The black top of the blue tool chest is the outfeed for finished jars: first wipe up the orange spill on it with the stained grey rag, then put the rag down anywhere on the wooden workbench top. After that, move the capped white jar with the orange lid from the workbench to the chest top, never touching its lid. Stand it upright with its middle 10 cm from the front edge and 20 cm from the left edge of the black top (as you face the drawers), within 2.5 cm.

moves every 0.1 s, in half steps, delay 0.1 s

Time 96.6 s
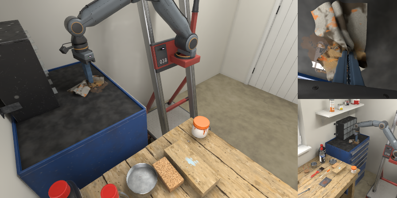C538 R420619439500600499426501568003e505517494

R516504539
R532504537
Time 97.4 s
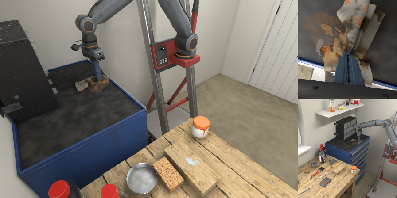C538 R432618443500600500427500568003e514510498

R525504469
R525504469
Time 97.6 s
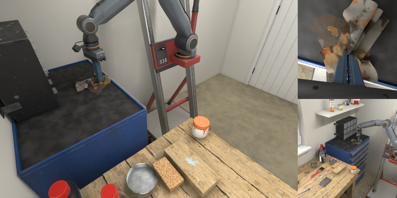C538 R434618440500600500427500568003e515510497

R525504467
R525504467
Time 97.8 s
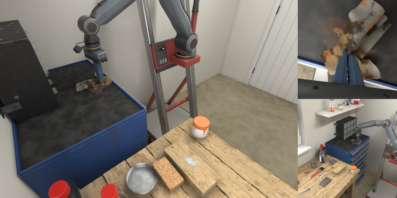C538 R436618437500600500427500568003e516510496

R525504467
R525504467
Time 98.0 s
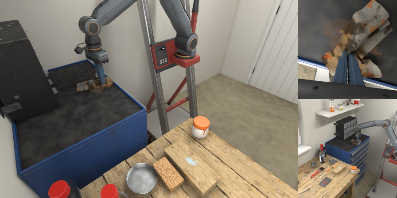C538 R439618434500600500427500568003e517510495

R523504469
R525504467
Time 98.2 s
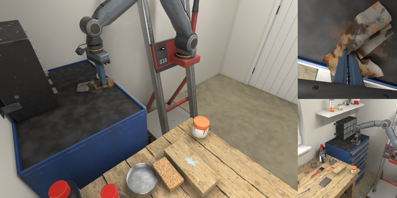C538 R441618431500600500427500568003e517510494

R525504467
R525504469
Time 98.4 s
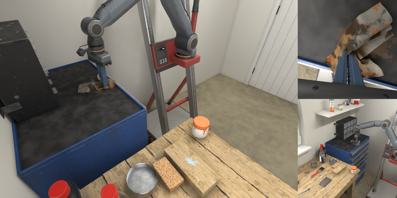C538 R443618428500600500427499568003e518510493

R525504469
R525504467
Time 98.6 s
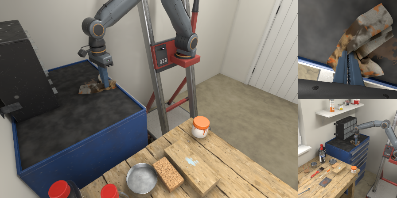C538 R445618425500600500427499568003e519510491

R523504467
R525504465
